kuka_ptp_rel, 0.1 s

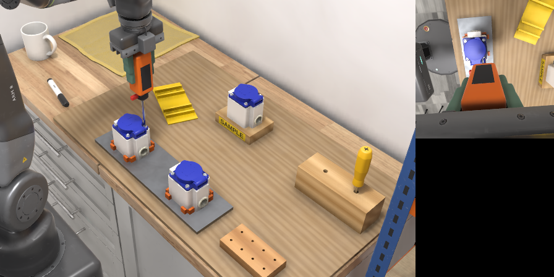R joints -22 14 93 0 73 -69, 439 84 253, 0 0 -100, 100 2 0, 42. Torso joints 487. Base. Camera -133 -793 991, 49 56 -67, 75 -66 1

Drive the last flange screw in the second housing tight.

GRIP(31.9)
